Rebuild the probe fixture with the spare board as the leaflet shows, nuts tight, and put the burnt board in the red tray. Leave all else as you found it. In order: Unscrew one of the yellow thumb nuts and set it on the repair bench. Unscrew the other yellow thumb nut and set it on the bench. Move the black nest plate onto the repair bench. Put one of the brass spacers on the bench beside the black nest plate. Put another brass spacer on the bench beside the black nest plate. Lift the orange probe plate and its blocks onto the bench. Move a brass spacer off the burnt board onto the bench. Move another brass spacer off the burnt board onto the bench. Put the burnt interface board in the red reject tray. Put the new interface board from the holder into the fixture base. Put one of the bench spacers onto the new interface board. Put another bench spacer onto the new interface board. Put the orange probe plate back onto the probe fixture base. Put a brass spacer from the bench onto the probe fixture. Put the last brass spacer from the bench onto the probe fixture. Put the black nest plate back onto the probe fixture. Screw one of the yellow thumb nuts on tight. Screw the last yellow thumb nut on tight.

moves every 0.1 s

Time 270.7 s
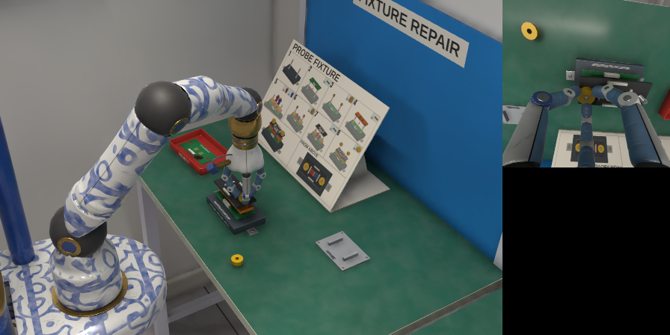C537 R499761572500600500490500599020t500482646i516509646m485510646e463662509

R500499500500557500500
R500499500499557500500e490494510
R500499500499558500500
R500499500500558500500
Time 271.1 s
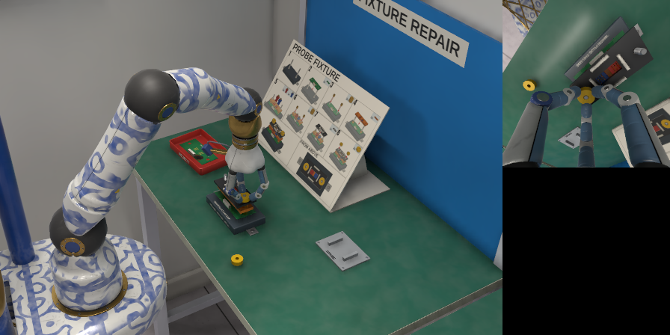C537 R499761572500600500577500564020t500482646i516509646m485510646e458659514

R500499500500557500500
R500499500499557500500
R500499500499558500500
R500500500499558500500e494498507
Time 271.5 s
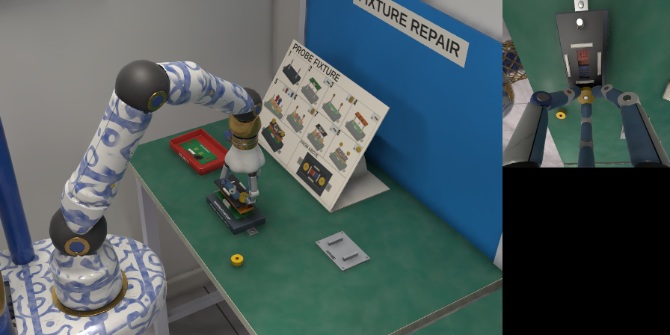C537 R499761572500600500598500482020t500482646i515509646m484509646e453657519

R500500500500558500500
R500500500500558500500m525482482
R500500500499558500500
R500500500499558500500
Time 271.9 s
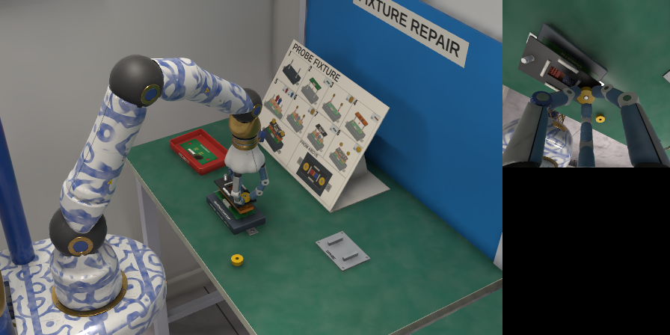C537 R499761572500600500550500413020t500482646i515509646m484510646e450656522

R500500500499556500500
R501500500499549500500
R501500500500541500500
R501500500500534499500e499499501
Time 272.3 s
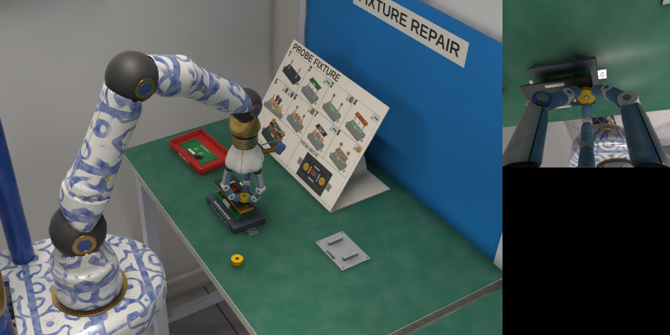C537 R499761572500600500485500401020t500482646i517508646m485510646e448656525

R501500500499529500500i471486481m524480482
R502500499500524500500i469488481m523480482
R502500499500519500500
R502500499500511500500
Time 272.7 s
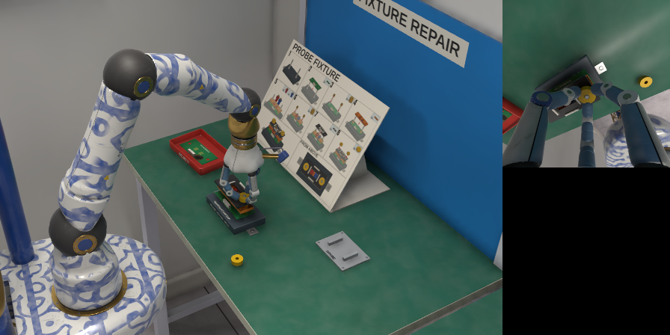C537 R498761572500600500444500417020t500482646i519506646m487510646e447656526

Ri467490480m521479482
R502500498500501500500
hold
Rt500517491i474492486m518486488
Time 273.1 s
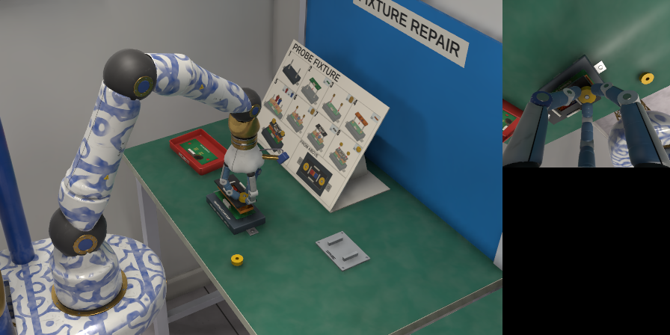C537 R499761572500600500442500419020t500482646i519506647m486510646e447656526

Rt500506498i491497497m506494497
Rt500499500i501500500m500501500
R502500498t500499500m499500500
Rt500498500i501501500m499500500
R501500499t500499499i502502500m499500499
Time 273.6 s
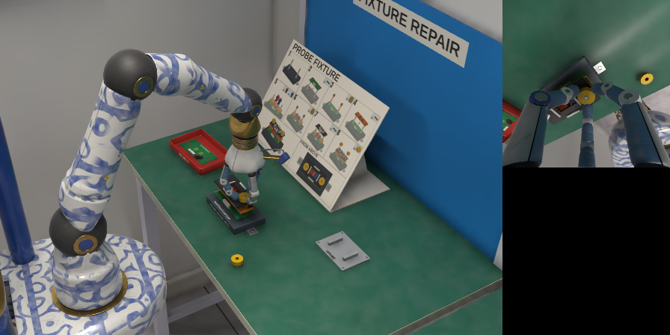C537 R499761572500600500441500419026t500479647i520507647m483513647e447656526

Rt500495499i505504500m496501499
Rt500493500i504505500m494501500
Ri503505500m493501500
Rt500498501i501504500m496501501
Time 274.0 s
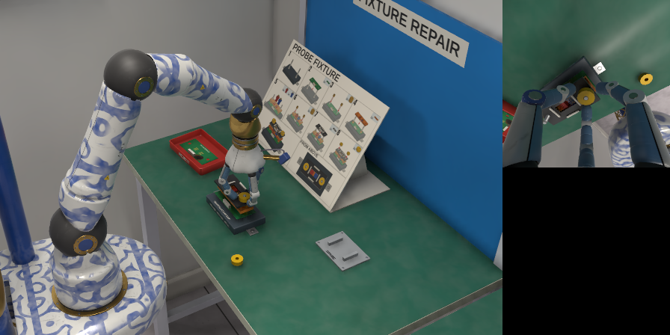C537 R499761572500600500441500419038t500473646i524512647m477514646e447656526

Ri500502500m498500500
hold
R500498500
R500493500
R500488498500498500500
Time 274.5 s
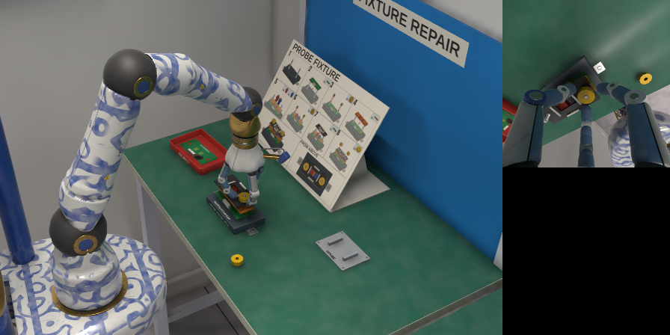C537 R499760572500600500441500419038t500473647i524513647m476513646e447655525

R499486492500487500500
R498487485500473500500
R498493480500459500500
R498500478500450500500
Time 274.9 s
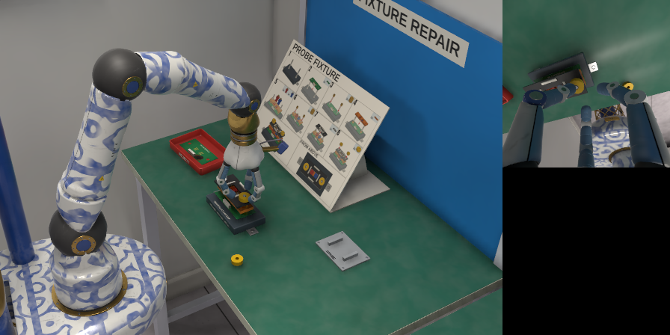C537 R498755567500600500467500406038t500473647i524513647m476513646e443653521

R498505478500447500500
R497507479500446500500
R497509479500446500500
R498510479500446500500
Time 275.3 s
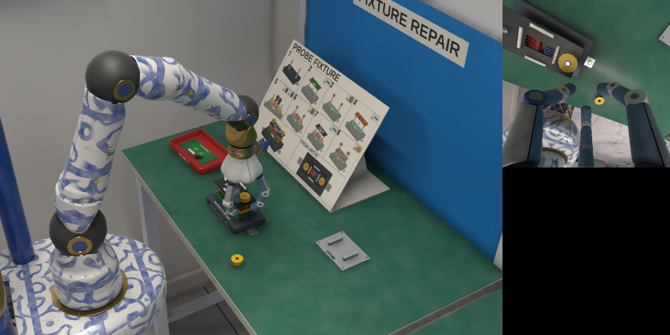C537 R497758557501600500553500415038t500473647i524513647m476513646e441652517

R498510480501445500500
R497509480500445501500
R497509480500446500500
R498510479500446500500
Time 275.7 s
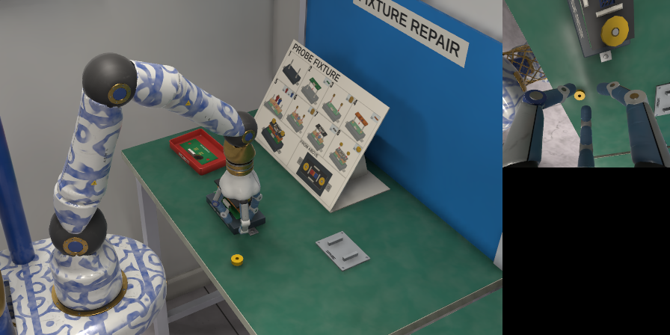C537 R496762549500600500596500472038t500473647i524513647m476513646e441651513

R498510480500446500500e502501489
R498511481500448500500
R498513482500453500500
R498516485500461500500
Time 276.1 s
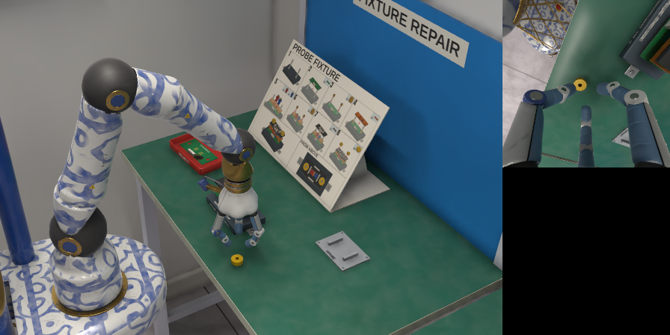C537 R496768539500600500583500556038t500473647i524513647m476513646e442652509

R499516491500478500500
R499514496500492500500
R499508499
hold
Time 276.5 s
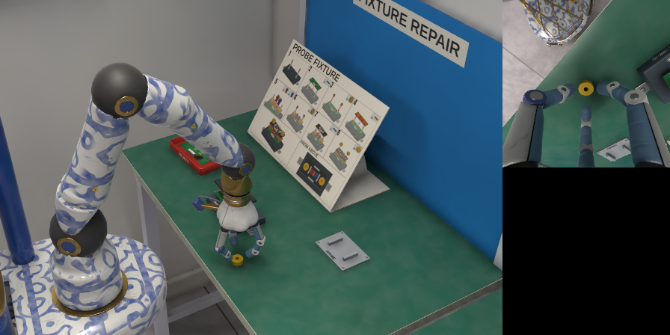C537 R495773537500600500570500571038t500473647i524513647m476513646e446653508

hold
hold
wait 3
R500506500
R500512500
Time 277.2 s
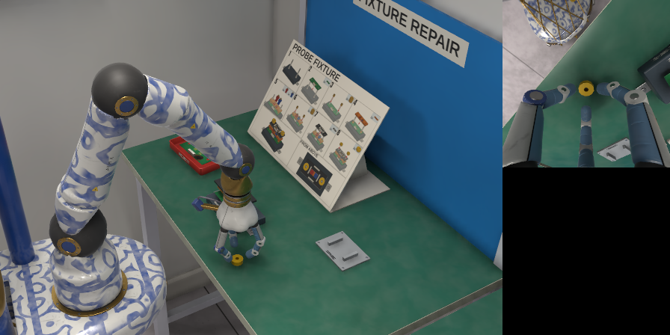C537 R495774537500600500570500571038t500473647i524513647m476513646e446653508

R500514500
R499513500
R499508500
hold
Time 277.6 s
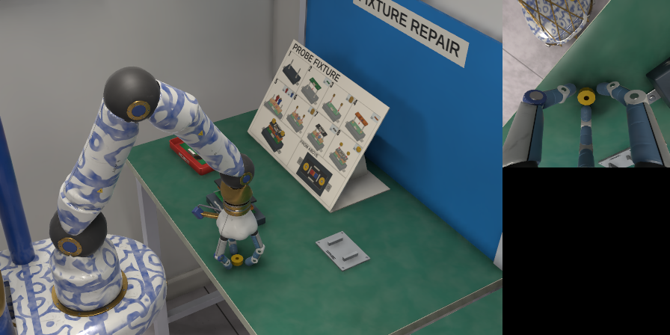C537 R495780537500600500570500571038t500473647i524513647m476513646e451655508

hold
Rt500503500i497499500m502499500
Rt500505500i495498500m504498500
Rt500505500
Rt500505500i495497500m504498500
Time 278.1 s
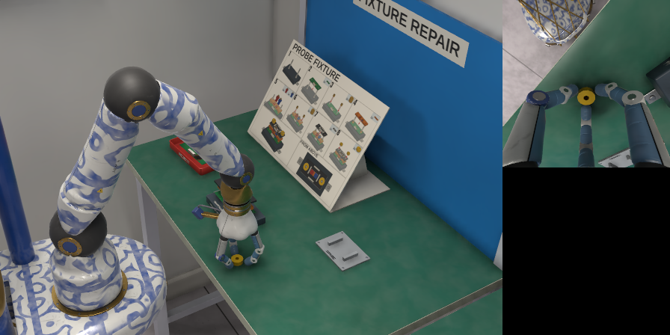C537 R495780537500600500570500571032t500477647i521512647m478512646e451655508

Rt500505500i495497500m504498500
Rt500505500i495497500m504498500
Rt500506500i495497500m504498500
Rt500504498i495497497m504498498
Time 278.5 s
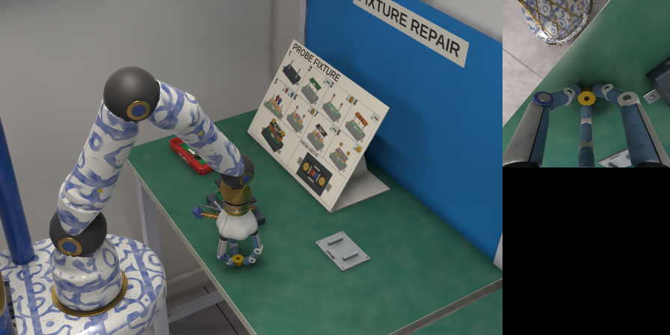C537 R495780537500600500570500571023t500482648i517510648m482511647e451655508

Rt500509495i487493493m511493494
Rt500515492i480489488m519489489
R500499500t500516491i480488487m520488488
R500493500t500510495i486492492m514492493
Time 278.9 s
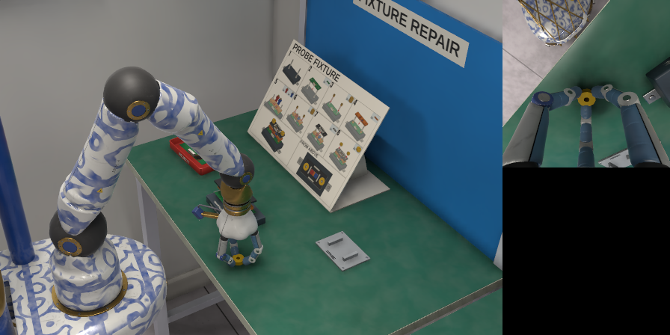C537 R495779537500600500570500571020t500483646i515509646m482510646e451655508

R500486500
R500478504500499500500
R499472510500496500500
R497473521500487500500t500511495i486492492m515492492
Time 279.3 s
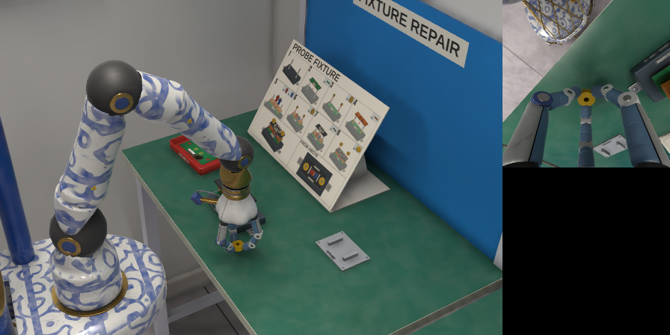C537 R495769540501600500566499575021t500483646i515509646m482510646e443652509

R496477532500477500500t500513494i484491491m517491491
R495478542500469501500t500514493i482490489m519489489
R493477550500464501500t500515493i481490489m520489489
R493478554500462500500
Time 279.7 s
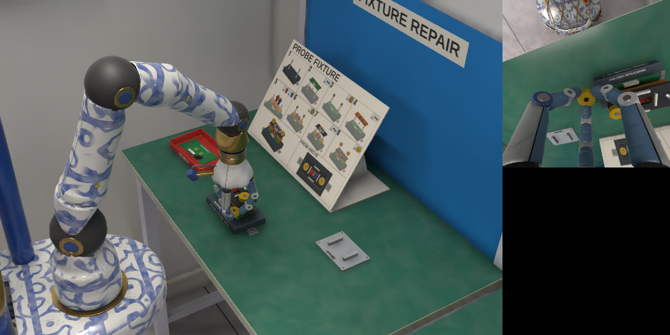C537 R492760556500600500531500595020t500483646i515509646m482510646e442652512

R493480556501461500500
R492484556501462501500e525510511
R492487556501463501500e529513514
R494491548501469500500e525514515
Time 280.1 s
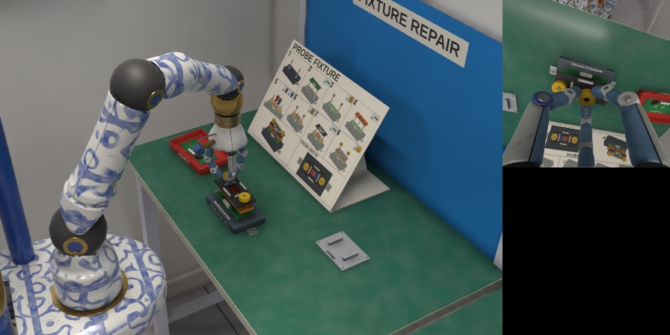C537 R488752584500600499468500595020t500483646i515509646m483510646e452656517

R494495538501476500500
R497499523501485500500
R498503512501492500500
R499503505t500512494i483492491m517490490
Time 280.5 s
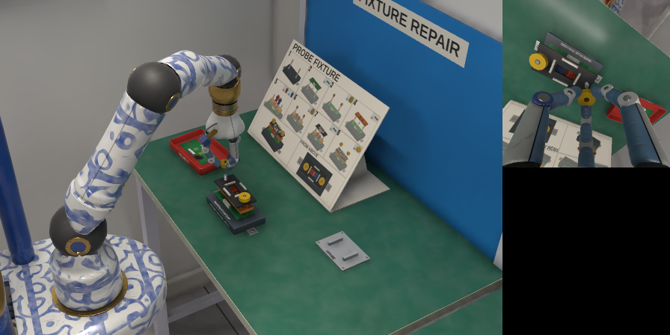C537 R487752593500600500450500586020t500483646i515509646m483510646e458661523

Rt500510495i486494493m514492492
hold
hold
Ri487493493m515492492
hold
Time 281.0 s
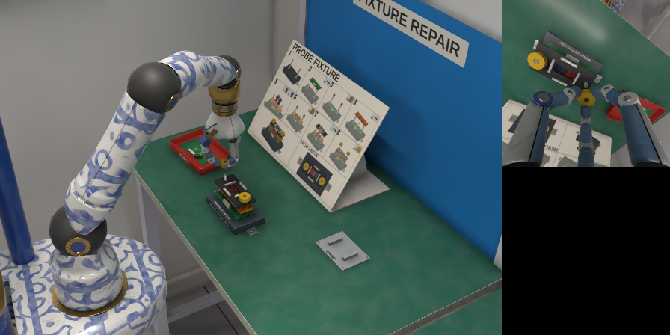C537 R487752593500600500450500586021t500483646i515509646m482510646e458661523

hold
R500504499
R500509499
R500512499
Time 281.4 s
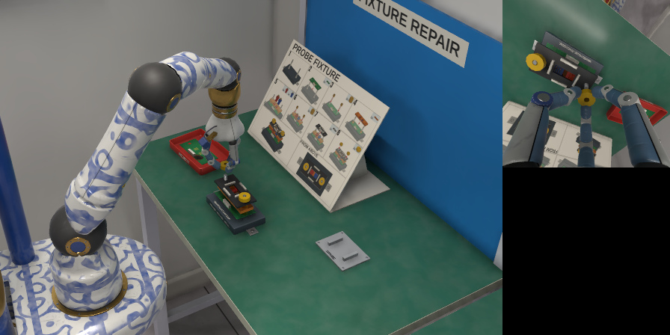C537 R487754592500600500450500587021t500483646i515509646m482510646e459661523

R500512499
R499509499
R500506500
R500503500
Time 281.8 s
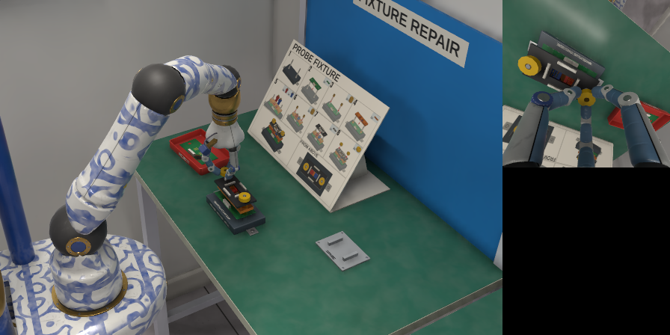C537 R487758592500600500450500586021t500483646i515509646m482510646e460662524

hold
hold
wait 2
R500501500
R500504500500501500500
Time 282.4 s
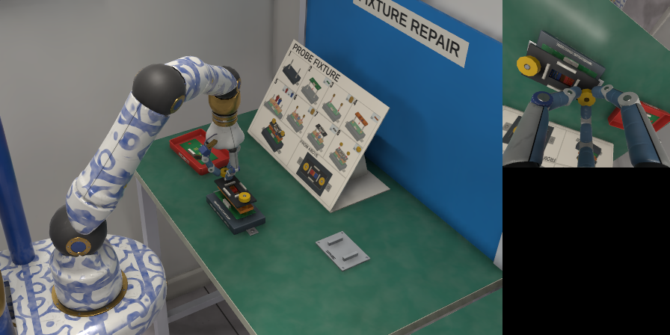C537 R487759592500600500450500587021t500483646i515509646m482510646e460662524

R500505500
R500504500500501500500
hold
R500501500500503500500
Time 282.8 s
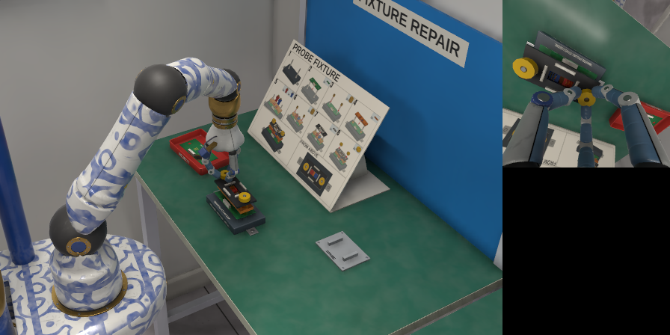C537 R487761592500600500451500587021t500483646i515509646m482510646e461662524

R500501500500514500500t499510496
R500501500500527500500t499510495i485493492m516492492
R500501500499540500500t499512495i482492491m517490491
R501501500499549500500t499514493i480492489m519489489
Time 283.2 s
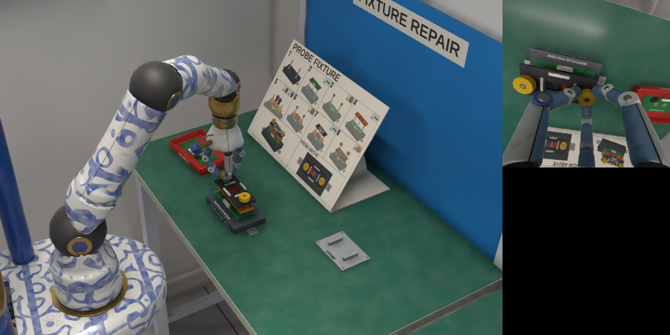C537 R487761592500600500487500599020t500483646i516509646m483511645e458661526

R501501500499552500500t499514493i479491489m520488489
R501501500500553499500t499514493m519488489
R501501500500553499500t499514493
R501501499499553500500
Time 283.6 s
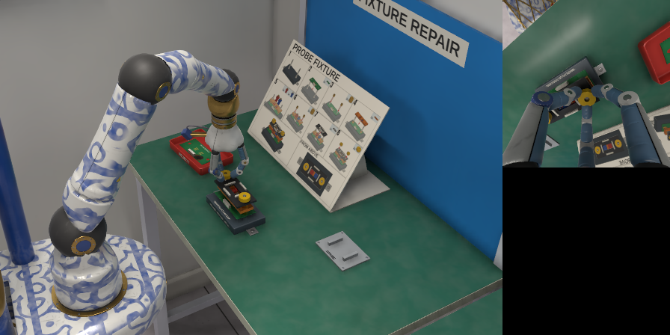C537 R486761593500600500561499580020t500483646i516508646m484511645e453659529

R502501499499553500500e495498505
R502501499499554500500t499514493i478493488m518487489
R502501498500553500500
R501501498500553500500
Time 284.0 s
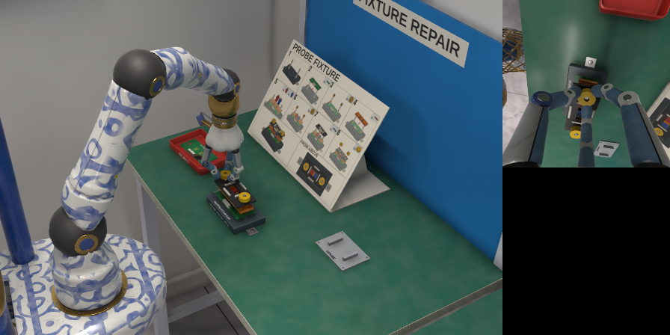C537 R486761593500600500597500522020t500483646i516508646m484510645e450659532

R501501498499553500500
R501501498499553500500
R501501497499554500500
R501501497499553500500
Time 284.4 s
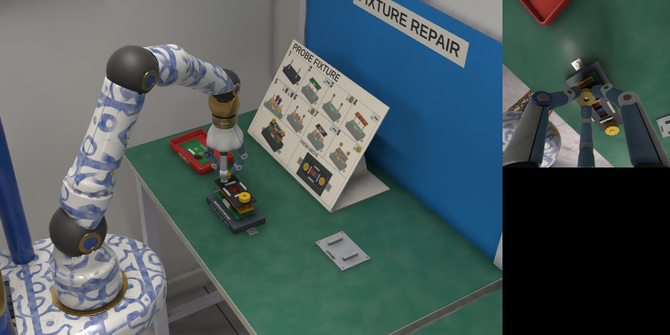C537 R487761593500600501579501438020t500482646i516508646m484510645e446658534

R501501497499553500500i478494489
R500501497499553500500
R500501497499553500500
R500501498499552500500
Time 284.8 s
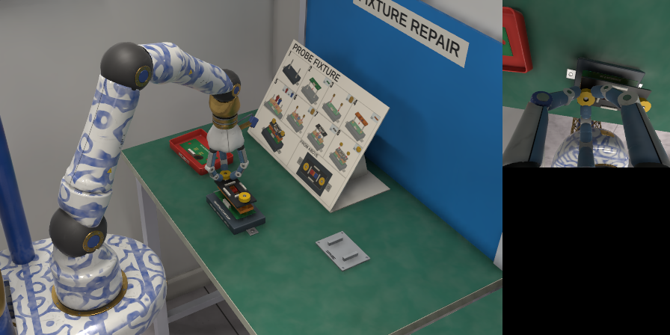C537 R487761593500600501511501401020t500482646i515508646m483509645e443658537

R499501498499545500500
R499501498499534500500
R499501498499520500500
hold
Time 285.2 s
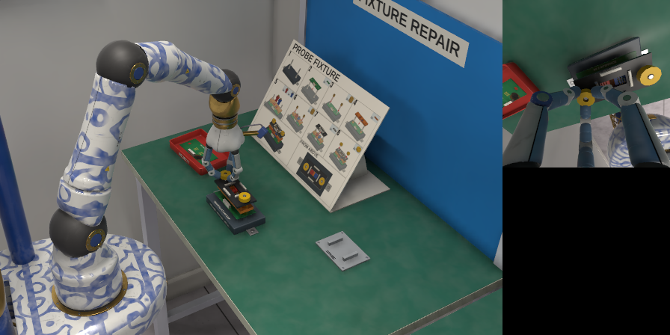C537 R487761593500600501461501408020t500482646i515508646m483509645e441658538

hold
Rt500512495i485495493m515492493
R499501498499497501500t500504498i495498498m505497498
R499501498500486501500t500499500i501500500m499500500e505501496
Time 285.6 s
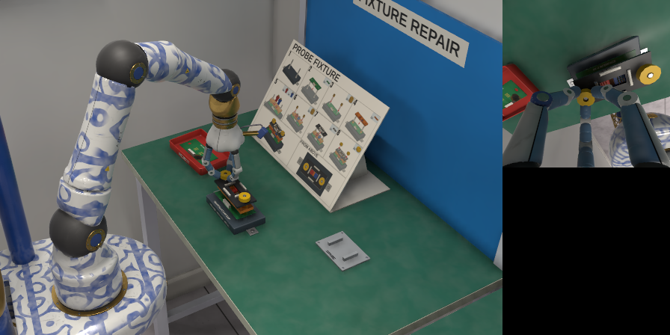C537 R487761593500600500462500408021t500482646i515508646m482509646e441658539

R499501499500473500500t500499500i501501500m499501500
R499501499500459500500t500499500i502501500m499502500
R499501499500449500500t500499500i502502500m499502500
R499501499500446500500t500495500i505503500m496503500
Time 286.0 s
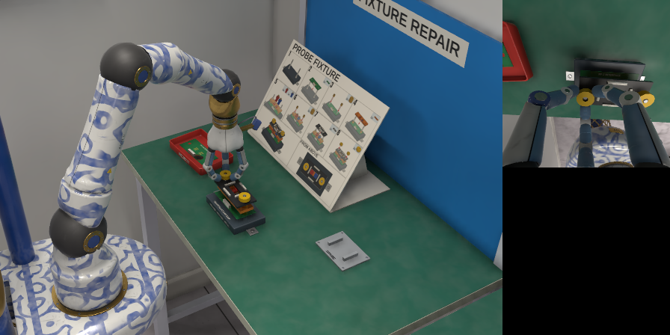C537 R487761593500600500517500401026t500478647i517509646m480510646e444658536

R500500499500445500500t500495499i505503500m496503500
R500499500500445501500t500495499m498503500
R500499500500446501500t500498500i503502501m499502501
R500500500501445500500
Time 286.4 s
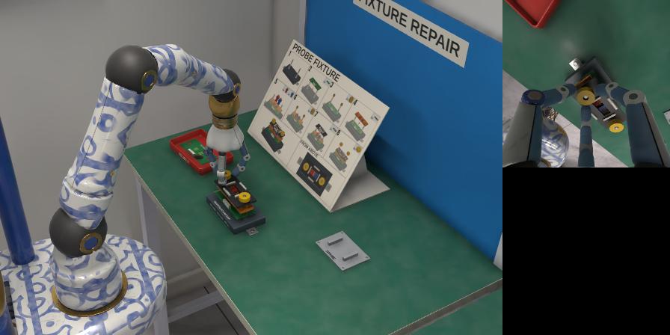C537 R487761592500600500584500446036t500473646i522512646m477513646e447658534

R500500500501445500500
R500500500500445500500e511502492
R500500500500446500500
R500499500501446501500
